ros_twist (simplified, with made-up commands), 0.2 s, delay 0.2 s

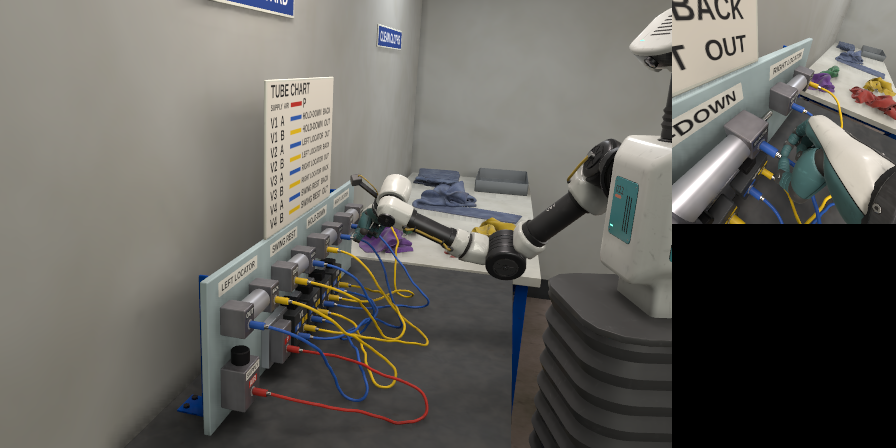R 533 -530 1034, 45 -3 -89, -9 -100 0, 0, tips 17 38 107, 19 52 108, 7 45 62, -10 44 55, -22 42 51. Base. Camera 596 1033 1510, -1 -96 -26, -100 0 3

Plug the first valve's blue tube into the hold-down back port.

twist: {linear: {x: 0.004, y: 0.002, z: 0.001}, angular: {x: 0.00, y: 0.00, z: 0.00}}
gripper: {position: 0.006}
thumb: {thumb_x: -0.010, thumb_y: -0.106, thumb_z: 0.046}
index: {index_x: -0.019, index_y: 0.107, index_z: 0.041}
middle: {middle_x: 0.000, middle_y: -0.010, middle_z: 0.028}
ring: {ring_x: 0.001, ring_y: -0.006, ring_z: 0.012}
little: {little_x: 0.005, little_y: -0.010, little_z: 0.015}
cmd_vel: {linear: {x: -0.002, y: 0.001}, angular: {z: 0.00}}
